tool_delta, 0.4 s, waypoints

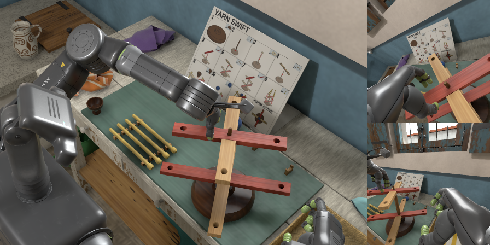R 230 795 475, -38 71 60, 59 -31 75, 33, tips 15 13 110, 15 80 110, 7 43 74, -10 40 66, -21 39 60. L 75 816 765, 6 100 1, -18 2 -98, 46, tips 15 -16 125, 24 -77 125, 6 -77 125, -10 -41 66, -21 -40 60. Base. Camera 1119, 0 72 69, 100 0 0

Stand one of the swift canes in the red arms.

R502500500500500500501t499499500i501500500m500501499r500500499l500500500 L423458466500500500500t500500500i500500500m500500500r500500500l500500500 B500500500
